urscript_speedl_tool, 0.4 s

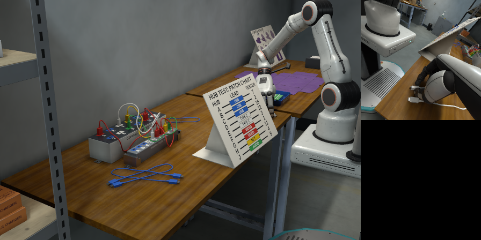R 444 657 1821, 18 98 -11, -38 -3 -92, 0, tips 22 47 177, 30 73 176, 9 62 106, -14 57 94, -30 55 84. Base. Camera 1560, 0 36 93, 100 -1 0

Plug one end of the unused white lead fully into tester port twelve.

speedl(in_tool([-0.001, -0.007, -0.001, 0.04, 0.00, 0.01]), a=5)
rq_move(251)
set_thumb([0.000, 0.000, 0.000])
set_index([-0.004, 0.003, 0.002])
set_middle([0.000, 0.000, 0.000])
set_ring([0.000, 0.000, 0.000])
set_little([0.000, 0.000, 0.000])
set_base([0.000, 0.000, 0.000])
